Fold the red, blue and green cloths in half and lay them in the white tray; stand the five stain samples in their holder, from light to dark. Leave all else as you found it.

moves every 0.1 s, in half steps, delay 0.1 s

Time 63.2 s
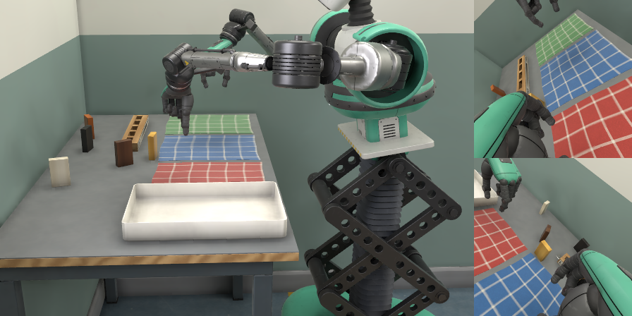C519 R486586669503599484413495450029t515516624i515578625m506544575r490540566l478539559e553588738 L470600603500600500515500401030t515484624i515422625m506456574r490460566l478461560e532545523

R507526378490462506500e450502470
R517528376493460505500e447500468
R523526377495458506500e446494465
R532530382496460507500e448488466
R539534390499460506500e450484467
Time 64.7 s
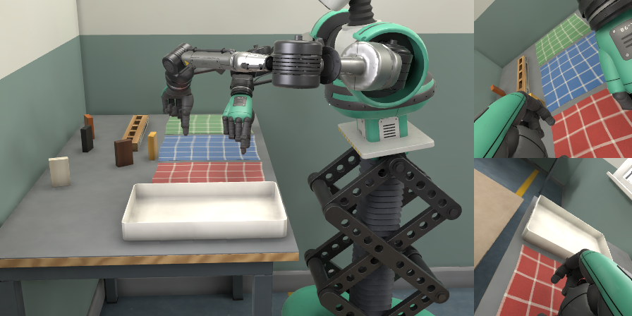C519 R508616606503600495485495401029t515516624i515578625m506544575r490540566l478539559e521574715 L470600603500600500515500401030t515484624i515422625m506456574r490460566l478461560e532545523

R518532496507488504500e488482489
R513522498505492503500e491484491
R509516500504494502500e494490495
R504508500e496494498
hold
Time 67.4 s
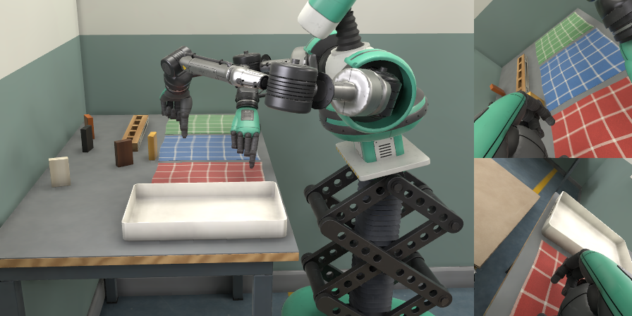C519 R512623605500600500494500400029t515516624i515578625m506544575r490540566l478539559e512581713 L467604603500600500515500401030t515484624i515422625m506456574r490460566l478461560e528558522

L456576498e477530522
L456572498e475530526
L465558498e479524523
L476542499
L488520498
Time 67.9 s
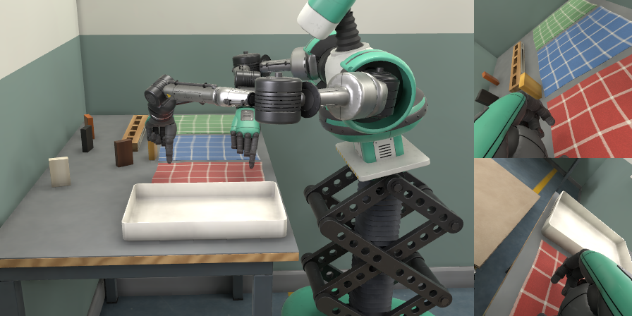C519 R512623605500600500494500400029t515516624i515578625m506544575r490540566l478539559e512581713 L457621603501600500515500401030t515484624i515422625m506456574r490460566l478461560e523565527

hold
L500498500
hold
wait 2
R499514497502500501500 L505518498
R497528494 L509536496500502500500
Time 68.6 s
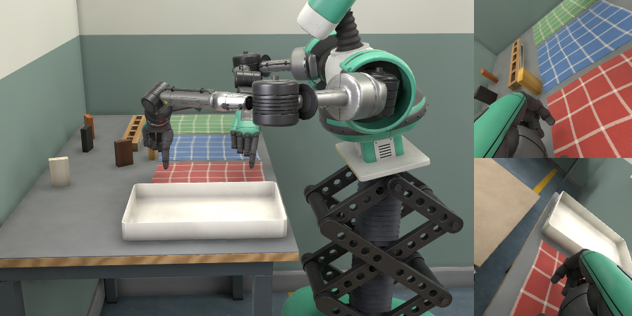C519 R512623605500600500494500400029t515516624i515578625m506544575r490540566l478539559e512581713 L456624603500600500515500401030t515484624i515422625m506456574r490460566l478461560e523566527

R497536494503500499500 L510548494500504500500
R497536496 L505542496
R501530498502500501500 L502532496
R502520501 L501520498
L502510501
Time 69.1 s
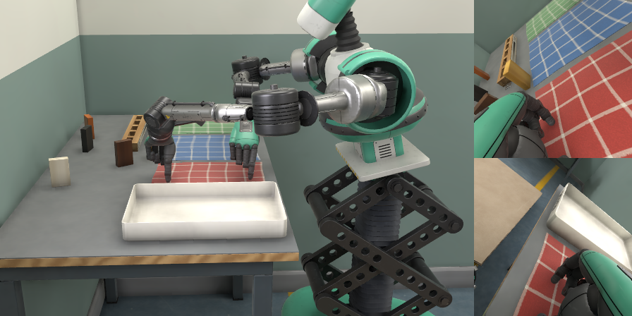C519 R511631604500600502494502400029t515516624i515578625m506544575r490540566l478539559e512585711 L457633602500600500513500401030t515484624i515423625m506456574r490460566l478461560e523571527

hold
L500508500
hold
R500502500 Li501499501
R500506500
R501510498 L498508499498500499500
R502512501i501501501
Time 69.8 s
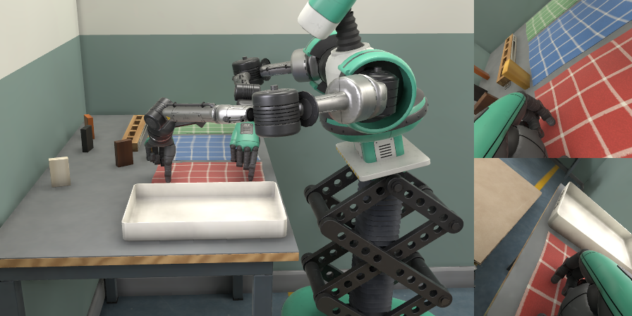C519 R511632604500600501494501400029t515516624i515577625m506544575r490540566l478539559e512585712 L457633602500600500514500401030t515485624i515423626m506456574r490460566l478461560e523571527

hold
hold
hold
R500510500t500505500i501495500 Lt500495500i499505500
R499510502i500495500 L498508499
R499510502t500505500 Lt500495500i500505500
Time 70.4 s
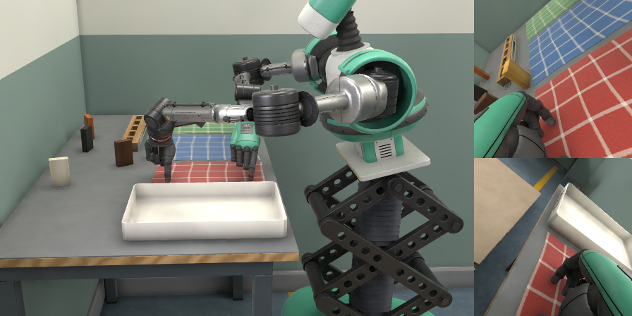C519 R511632604499600500494500400027t515518624i515576625m506544575r490540566l478539559e512585712 L457633602500600500513500401027t515482624i515424626m506456574r490460566l478461560e522571527

R499510502503500499500t500505500i500495500 Lt500495500i500506500
Ri501494500 Li500507500
Rt500505500 Lt500496500i500502500
Rt500506500i501494500 Lt500496500
Lt500496500
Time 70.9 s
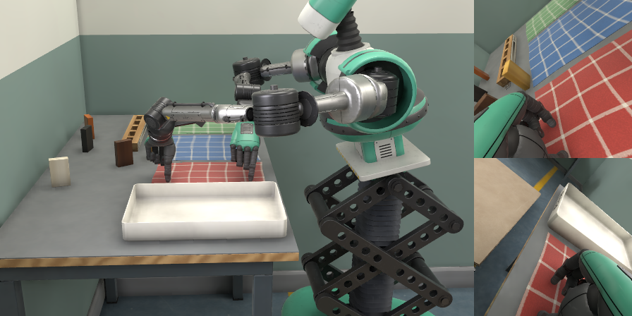C519 R511631604500600500494500400025t515520625i514576626m506544575r490540566l478539559e512585712 L457632602500600500513501401021t515476625i515425626m506457574r490460566l478461560e522571527

Rt500502499i500493499 Lt500496500i500502499
Rt500501499 Lt500495500
Lt500495500i500502500
Ri501494500 Lt500495500i500501500
Rt501500500 Lt500495500
Ri501494500 Lt500494500i500501500
Ri501493500 Lt500491498i500508499
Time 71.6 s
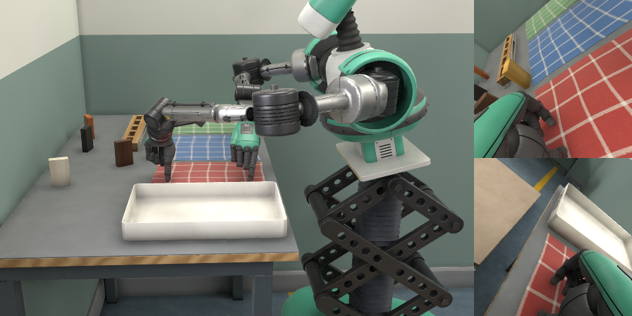C519 R511631604499600500494500400024t515520624i514575626m506544575r490540566l478539559e512585712 L457632602500600500514500401016t516471625i515424626m506457574r490460566l478461560e522570527

Lt502474490i503526493m500500497r500500497l501500498
Ri501492499 Lt504459480i506539485
Ri501491499 Lt505463479i506536482m500500497r500500497l501500497
Rt499500500 Lt504474484i505526486m500500497r500500497
Ri500492499 Lt498514505i498491504m500500503r500500503l500500502
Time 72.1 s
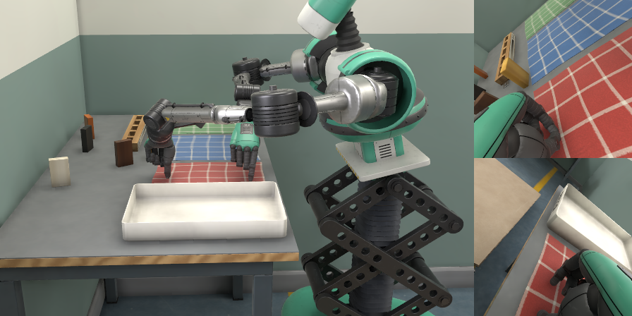C519 R511631604500600500494500400024t515520624i514574626m506544575r490540566l478539559e512586712 L457633602500600499513499401000t517451619i517443622m506456570r490460562l479461556e522571528

Lt498510506i498494504
Ri501491499 Lt499507504i499495503
Lt499500502i499498502
Lt500498501i500500501
R497500501500500500500 L497502501i500500501
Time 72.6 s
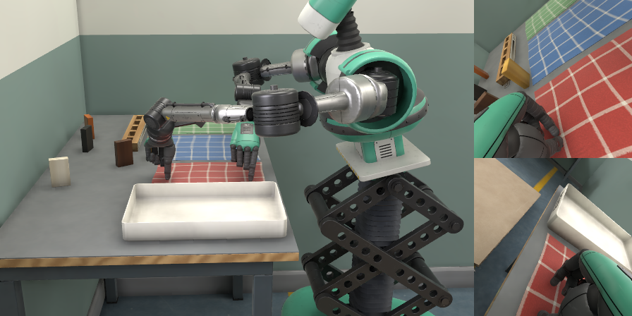C519 R511631604499600500494500400024t515520624i514574626m506544575r490540566l478539559e512585712 L457633602500600500513500401000t516458624i516443625m506457574r490460566l479461559e522571527

Lt499496500i500502501
Ri500493500 Lt499496500
R500500500i500495500 Lt499495499i500504500
Ri500495500 L500504500i500505500
Ri501494500
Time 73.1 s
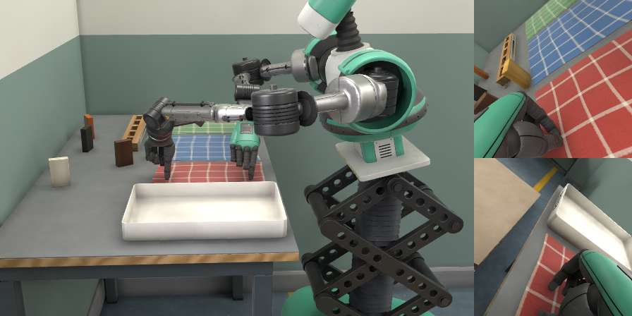C519 R511631604499600500494500400018t515520624i515562626m506544575r490540566l478539559e512586712 L457632602500600500513500401000t515456625i516445626m506457574r490460566l479461559e522570528

Ri500495500 L498504499i501506499
Ri501494500 Lt500493498i501508498
Ri501494500 Lt502481492i504520492m500500498r500499498l500500498
Ri501493500 Lt503473488i506528487m500500497r500500497
Ri501493499 L498504499t502477490i504523490m500500497r500500497l501500497
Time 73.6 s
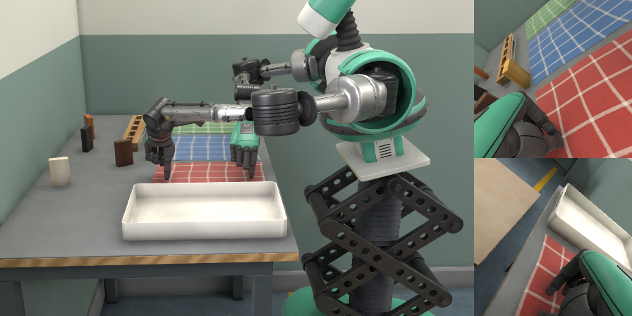C519 R511631604499600500494500400014t515520624i516554626m506544575r490540566l478539559e512585712 L457633602500600500513500401000t515457625i516448626m506456572r490460564l478461557e522570528

Ri501492498 Lt502481492i504519492m500500497r500500497
Rt501511498i502490496m500500499 Lt501483493i503516493m500500497r500500497l501499498
Rt503529492i505476488m500500497r500500498l501500498 Lt501485494i503515494m500500497r500500497l500500498
Rt500506500i500501500m500500499r499500500l501500500 Lt501486495i502513495m500500497r500500497l500500498
R498500499t499500502i498510504m500500501 Lt501487495m500500497l500500498
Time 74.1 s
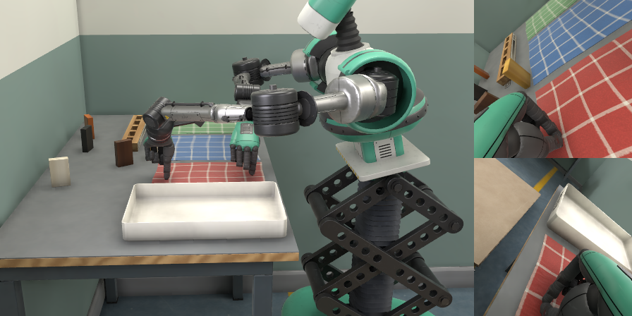C519 R511631604499600500494500400000t515531623i518541622m506544573r490540565l479539558e512586712 L457633602500600500514500401000t515457625i518448626m506456567r490460560l479460554e522571528

Rt500502502r500500501l500500501 Lt501488496i501512496m500500497r500499497l500499498
Rt500505501 Lt502488496m500500497l500499498
Rt500507500i500498499 Li502511496m500499498
Rt500509499 Lt502489496m500499498r499499499l500499499
R500498500t500508499 L501500498m500499499l500499499
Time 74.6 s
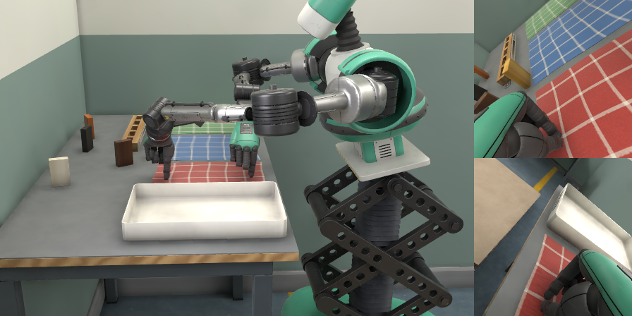C519 R511631604499600500494500400000t515536625i517548624m506544574r490540566l479539559e512585712 L457633602500600500513500401000t514457625i517448626m507455563r490459557l478459552e522571528

R500486500t500507500i500499500 L501488498r500499499
R500472500t500506500 L501474498r500498499
R500466500t501508499 L500464500
R500470500t501508499 L500468500
R500482500t502512496i502491497m500500499r500500499l500500499 L502480501
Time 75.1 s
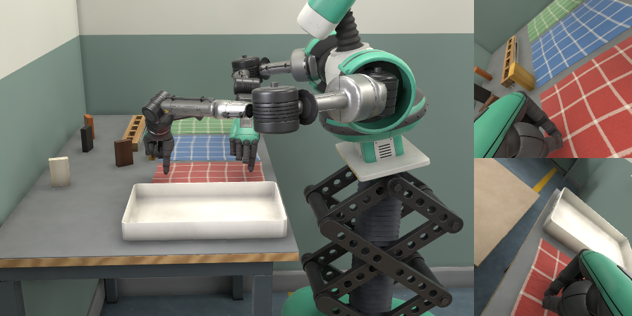C519 R511625604499600500494500400000t514540626i517551626m506544574r490540566l479539559e512583712 L457626601500600499513499401000t514457625i517448626m507455563r490457556l478458551e523568527

R500492500t501505498i500497499m500500497r500500497l500500497 Lt501492497i501508497m500500501r500500501l500500501
Rt501503498i500498499r500501498l500500498 L500500500m500500502r500501502l501501502
Rt501504498m500500499 Li501509497m500501503
Rt501503499i500501500m500500501r500500501l500500501 Lt501494498i501506498r500501502
Lt501495498m500501502l500500501
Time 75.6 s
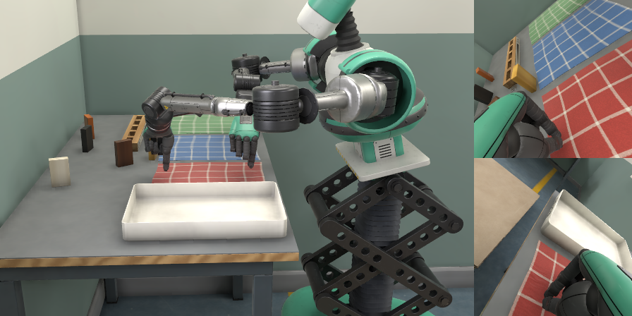C519 R511624604499600500494500400000t514538625i517549625m506544572r490540564l478539558e512583712 L457626601500600499513499401000t514458625i516448626m507456566r490458559l479459553e523568527

Rm500500502r500500502l501500502 Lt501495498i501505498m500500502r500500502l500501502
Rt501504499 Lr500500501
Rt501503499i500504501 Lt501496498i501504499r500500501
R500502500t500495500i499511502 Lt501506500i500495501m500500503r500500502l501500502
Rt500483500i498523502 L500502500t501519500i499481501m500501505l501501504
Rt500477499i498527501 Lt500525500i498475500m500500506r500500502l500501504
Ri499521499 Lt500520500i499480499r500500502
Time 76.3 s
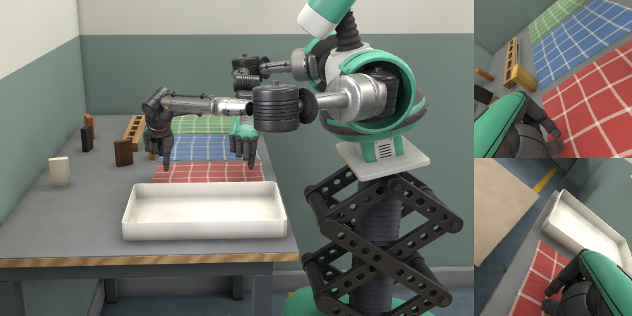C519 R511625604500600500494500400011t514528625i516564628m506544574r490541566l479539559e512583712 L457626601500600499513499401009t515470625i516436627m507457571r490458562l479461557e523568527

Ri500510498 Li499490499r500500502l500500502
Rt501497500 Lr500500502
Ri500500499 Lt500501500
Lr500501501
Rt500501500i500499500 Lt500499500i500501500r500501501
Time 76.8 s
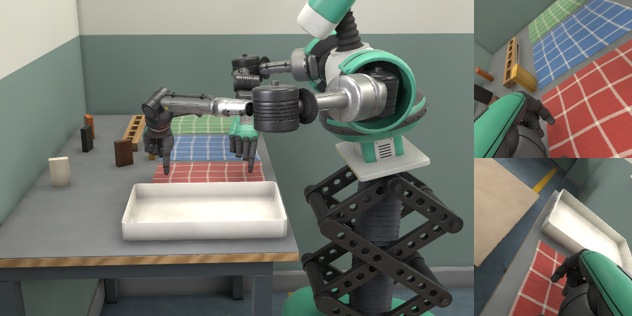C519 R511625604500600500494500400030t515515625i515578625m506544574r490541566l479539559e512583712 L457626601500600499513499401030t515484624i515422626m506456574r490460566l479461560e523568527

hold
Lr500501501
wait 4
R503512504503500499500 L504512502
R503524506 L504524505
R504530505503500499500 L504532502
R503528504 L502528501
R502524501 L500524500e499504502
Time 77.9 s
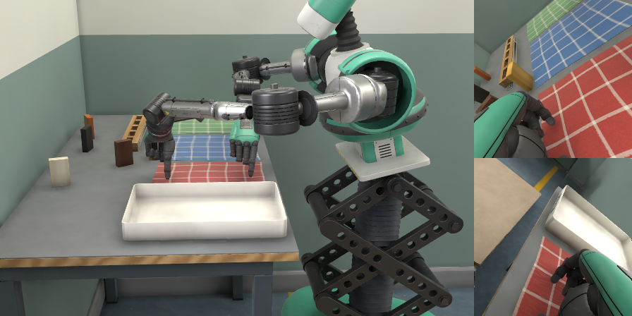C519 R511630605500600502494502400030t515515625i515578625m506544574r490541566l479539559e512585712 L457632602500600499513499401030t515484624i515422626m506456574r490460566l479461560e523571527

R502518501 L500518500
R502510501 Li500499500
Ri500501500
hold
hold
R497510501t500505500i500496500 Lt500495500i500505500
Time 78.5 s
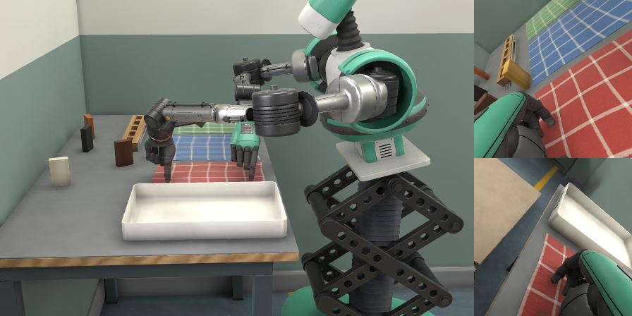C519 R512632605500600501494501400030t515515624i515577625m506544574r490541566l479539559e513586712 L457633602500600500513500401030t515484624i515423625m506456574r490460566l479461560e522571527

L498514499500502500500
hold
Rt500506500 L497514496498500499500t500499500i500505500
Rt501501500i501495501 Li500506500
Ri501495500 Lt500492499i501508499
Lt502474495i503524494m500500498r500500498l500500498
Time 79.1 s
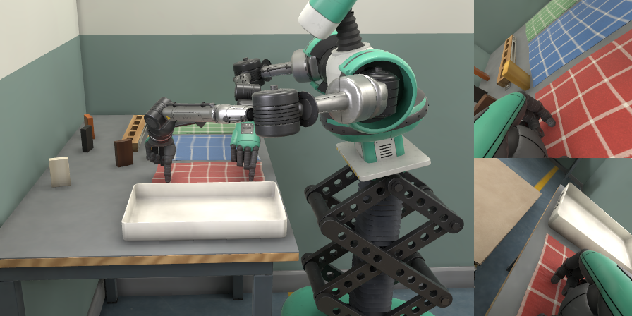C519 R512631604500600500494500400029t515516625i515576626m506544574r490541566l479539559e513586712 L457633603499600501513501401029t515485625i515425626m507456574r490460566l479461560e522571528

Ri500494500 Lt504458486i506539485m500500497r500500497l501500497
Ri500495500 Lt505458482i507541481m500500497r500500497
R498510504i500495500 Lt504469485i505523488m500500497r500500497l501499497
Ri500494500 Lm500500497r500500497
Lt504471486i505524487m500500497r500500497l500500498
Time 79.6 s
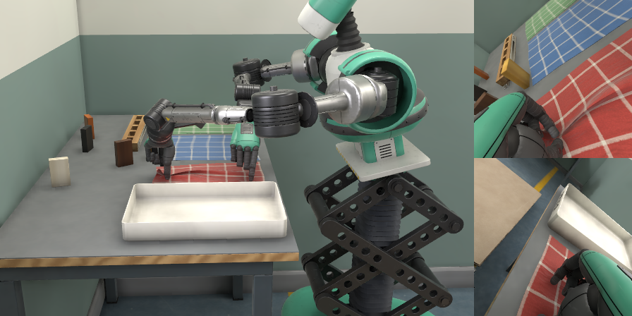C519 R512631604500600500494500400029t515515625i515575626m506544574r490541566l479539559e513586712 L457633602499600500513500401000t516462621i517448620m507456569r490460561l479460556e522571527

Ri500493500 Lt504469484i505526485m500500497r500500497l500500498
Ri501497500 Lt505468483i506527484m500500497l500500498
Rt501518497i503480496m500500499r500500499l500500499 Lt505467483i506529483m500500497r500499497l500499498
Rt503535490i506465487m500500497r500500497l500500497 Lm500500497l500499498
Rt505543482i508453478 L500512500t505466482i507530482
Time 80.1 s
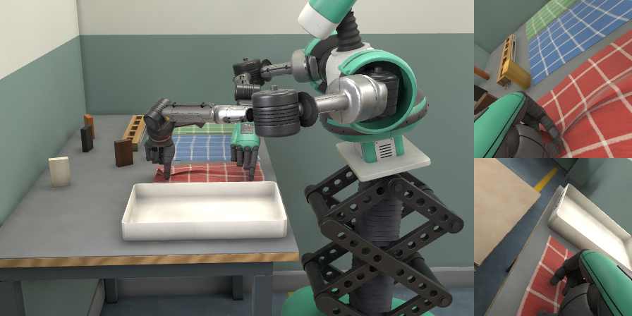C519 R511632604500600500494500400003t516533622i521559623m506544573r490541565l479539558e513586712 L457633602499600500513500401000t516462622i517448622m507456565r490459557l479460552e522571527

Rt504531485i502467482m500500497r500500497l501500497 Lt505465481i507531481m500499498r499499499l500499499
Rt503525488i499477487m500500497r500500497 Lt505464480l500499499
Rt505526487i503474485m500500497l500501498 Lt505463480i507531480r500498499
Rt506528486i505472484m500500497r500500497l500500498
R496502503t506526487i505473485m500500497l500500498 L500510500t505465482i507529482
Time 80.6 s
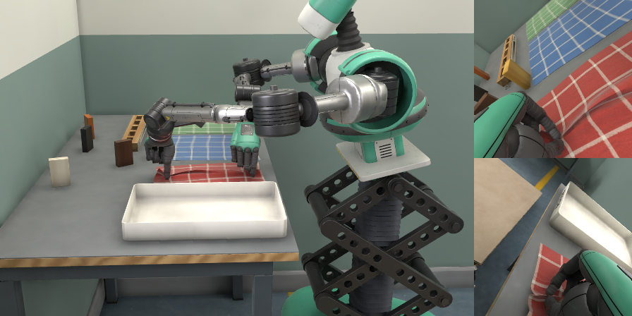C519 R512632604500600501494501400000t513539620i518553622m506544568r491540560l479540554e513586712 L457633602499600500513500401000t516463622i517449623m507455563r490458556l478458551e522571528

R496488503t505520492i503478490m500500497r499501497l500501498 L500498500t503471487i505524487
R496474503t504515495i502484493m500500497l500501498 L500482500t502479492i503517492r499499499
R497462501t504512497i502487495m500500497r500501498e496476500 L500468500t502482494i503514495
R500460500t502510497i499489496m500501498r500501498l500501499 L502460501t501485495i502512496
R503474499t501508498i497491497 L503472499t500487496i499510496
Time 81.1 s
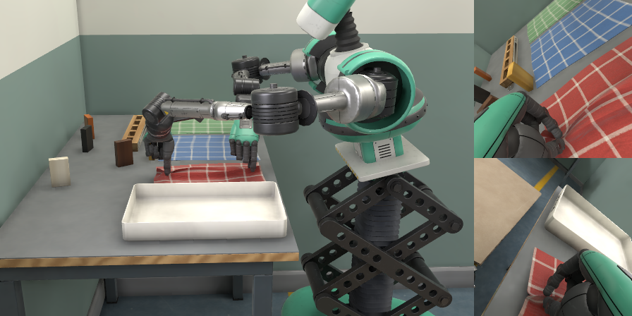C519 R511626605500600501494501400000t513538622i518552623m506544563r490542557l479541551e512582712 L457627602500600500513500401000t516460623i522448625m507455563r490457555l478458551e523569527

Rt503507498i500492497r500501499l500501499 Lt501491497i497509496
Rt504507499i501493498r500501499 Lt502492498i499509497
Rt504506499i501494498 Lt503493498i500508497
hold
Ri501494498
hold
R500492500501500498500t504506499 L500492500t503493498i501507497
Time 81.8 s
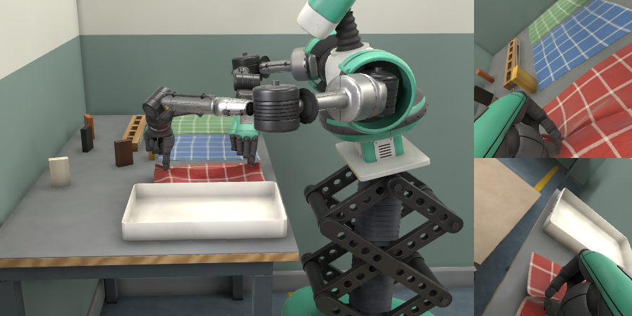C519 R511625605500600501494501400000t512537623i517551624m506545563r490543556l478542550e512582712 L457626602500600500513500401000t512460623i517448625m507455563r490457555l478458551e523568527

R499474497500500496500 L501474498
R498448495499500493500 L500446496i501507498
R497424492498500490500 L501418494500498500500t503494498e507464495
R498406490498500487500i501494498 L500400491e509454496
R497394489498500486500 L501390489500498500500t503493498e511452497
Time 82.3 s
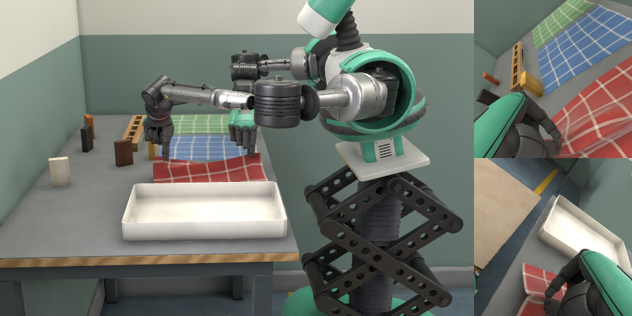C519 R511613603506600501494501400000t512537623i517552624m506545563r490543556l478542550e510577710 L457614601499600500514500401000t513460623i517448625m507455563r490457555l478458551e524562526

R496396478499500484500 L500392478501498498500e511460497
R494406454498500483500 L501400455500498500500e518468487
R495430427497500485500 L498426429499498502500e526478475
R493460404497502489500 L495458405e531494466
R494484391497502494500 L494484391501500503500e530504464
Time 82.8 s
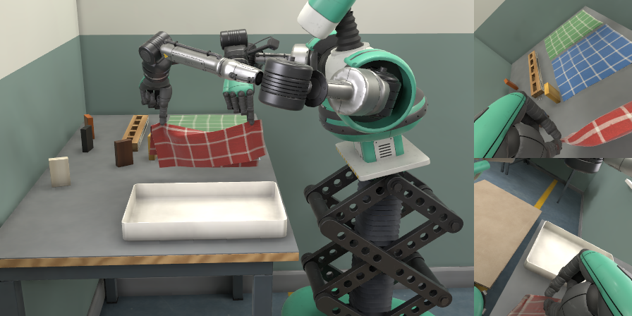C519 R510589590520598498494499400000t512537623i517551624m506545563r490543555l478542550e504569694 L456590587498600500516500401000t513460623i517448625m507455563r490457555l478458551e529555522

R492498385494502495500 L493496384500500504500e530510464
R493510393493502496500 L495508392e528516467
R496532408488504496500 L496530408500502504500e526520471
R497556433485508499500 L497556431501502503500
R497574462484508501500e502542501 L496570460504500502500
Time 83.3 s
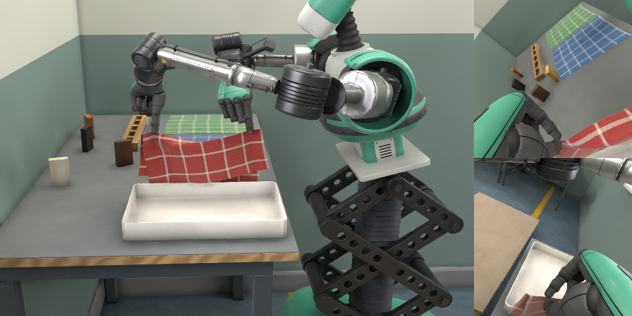C519 R509593566524597492493494400000t512537623i517551624m506545563r490543555l478542550e503571674 L455593563495600501515501401000t513460623i517448625m507455563r490457555l478458551e536559513

R501580476481508501500e503546515 L500578473
R505574469480510503500 L503572463504500502500
R506564454480510503500 L504562448504500502500
R506556440483508502500 L504554437504500500500
R505552437483508502500 L504552432504500500500
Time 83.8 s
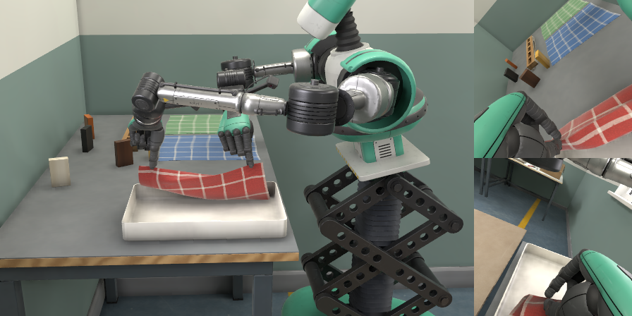C519 R509610555522595476485479403000t512537623i517552624m506545563r490543555l478542550e504582672 L455611553494600504515505401000t513460623i517448625m507455563r490457555l478458551e540567510

R505550437483508502500 L504550432504500500500
R505550437483508502500 L505548435504500502500
R505550437483508502500 L505548435504502502500
R505544442485508503500e518530462 L503546438e499514502
R504536453487506502500e515524467 L503536452503500499500e495510504
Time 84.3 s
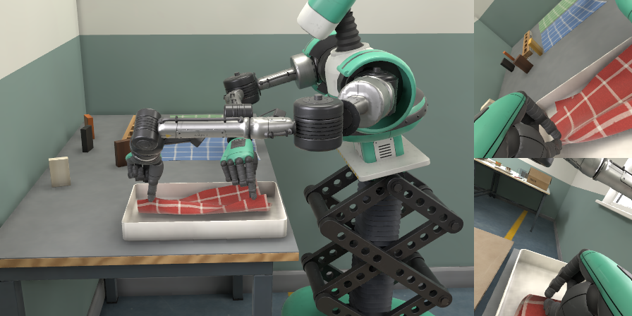C519 R510623539518591462479466408000t512537623i517552624m506545563r490543555l478542550e508592662 L456624536493599508514509401000t513460623i517448625m507455563r490457555l478458551e541572508

R502524470490504502500e512518477 L500522469502500501500e496506503
R500514487 L501512485
hold
R500498500500502500500
hold
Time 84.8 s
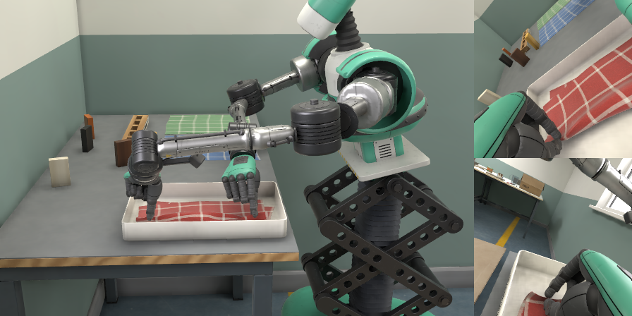C519 R510628533516589457477461411000t512537623i517552624m506545563r490543555l478542550e510594659 L456628530493599509514510402000t513460623i517448625m507455563r490457555l478458551e541573509

hold
hold
R500502500t503504499i500496499m500500501r500500501l500500501 L501500498t503495499i501504498m500500501r500500501
R499504497t503495500i499507501m500501503r500500503l501499503 L501502498t503506500i500493500m500501504l501501503
R501504494t503484501i498521501m500499508r500498508l501498506 L502504496t502518501i498480501m500503506r500502505l501502507
R501504489t502480501i499525501m500499506r500498505 L500504496t501524501i498475501m499501509r500503508l500502505
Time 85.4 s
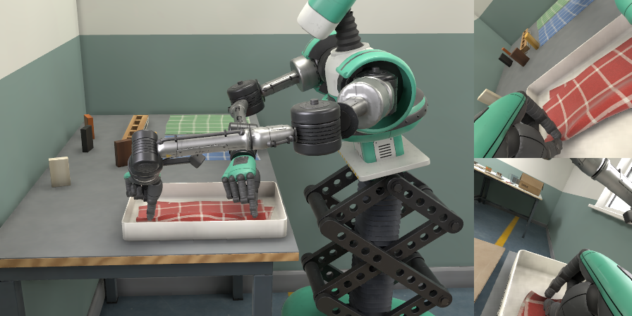C519 R510628532516589457477461411000t514534623i516555625m507545565r490542558l479541553e510594659 L456628530493599509514510402000t515463623i517445625m507456565r490457557l478459553e541573509

R502502488i499518500 L501502494i499482500r500502507
R502502488t500490500m500500502r500500502l500500502 L502500492m500499504r500501505l500500502
R501502485t500491501m500500505 L501498489m500500502
R501502485t500492501i500501500r500500502l500500502 L499496488l501500502
R502498483t500493500r500500502 L500492491
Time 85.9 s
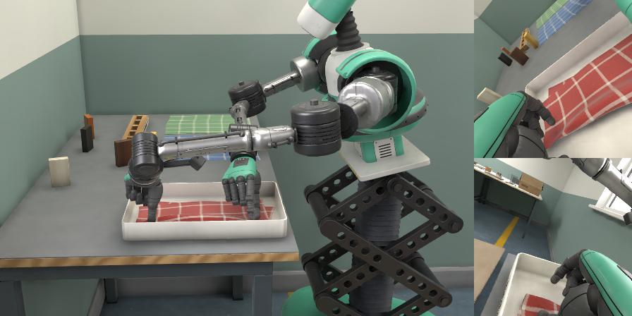C519 R510628529516589457477461411028t515518624i515577625m507544573r490541564l479540558e511594655 L456629528493599509514510402030t515484624i515423625m506457574r490460566l478461558e541574509

R500492487t500494500 L500486491
R500478491l500499501 L501472494l500500501
R500462496t500499500 L501460498
R501452503t500503500 L500452504
R500446513t500504500e486468513 L501448512
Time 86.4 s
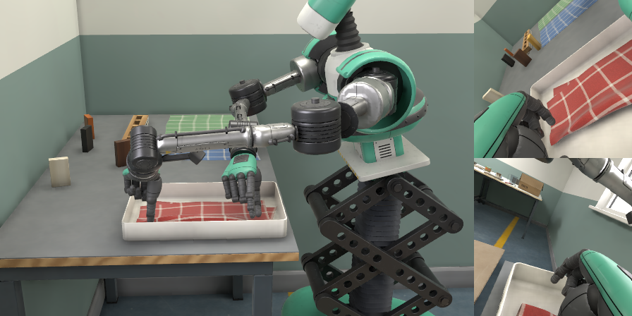C519 R511622527516589457477461411034t515512624i515578625m507544575r490541565l478539560e511591653 L456623526493599509514510402030t515485624i515423625m506457574r490460566l478461560e541571508

R499440538e473446538 L500438534
R498434564e468444562 L498432560
R498440587e470460584 L499438585
R499450601503498499500 L498450600e501478503
R497470609506498497500 L500470608500498500500e495482504
